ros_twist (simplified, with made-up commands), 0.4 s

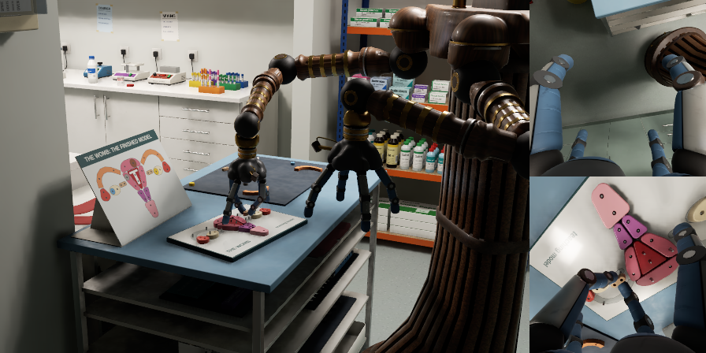R 659 -107 54, 0 0 -100, 76 -65 0, 9, tips 0 -14 178, 125 0 173, 0 15 179, -125 0 172. L 479 432 234, 0 0 -100, -2 -100 0, 195, tips 0 110 179, 110 0 179, 0 -110 179, -110 0 179. Base. Camera 963 1904 774, -17 -94 -29, -98 17 1

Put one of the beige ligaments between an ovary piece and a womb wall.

right_twist: {linear: {x: 0.000, y: 0.002, z: -0.005}, angular: {x: 0.00, y: 0.00, z: 0.00}}
right_gripper: {position: 0.000}
right_thumb: {thumb_x: 0.000, thumb_y: 0.000, thumb_z: 0.000}
right_index: {index_x: 0.000, index_y: 0.000, index_z: 0.000}
right_middle: {middle_x: 0.000, middle_y: 0.000, middle_z: 0.000}
right_ring: {ring_x: 0.000, ring_y: 0.000, ring_z: 0.000}
left_twist: {linear: {x: 0.000, y: -0.001, z: 0.000}, angular: {x: 0.00, y: 0.00, z: 0.00}}
left_gripper: {position: 0.195}
left_thumb: {thumb_x: 0.000, thumb_y: 0.000, thumb_z: 0.000}
left_index: {index_x: 0.000, index_y: 0.000, index_z: 0.000}
left_middle: {middle_x: 0.000, middle_y: 0.000, middle_z: 0.000}
left_ring: {ring_x: 0.000, ring_y: 0.000, ring_z: 0.000}
cmd_vel: {linear: {x: 0.000, y: 0.000}, angular: {z: 0.000}}
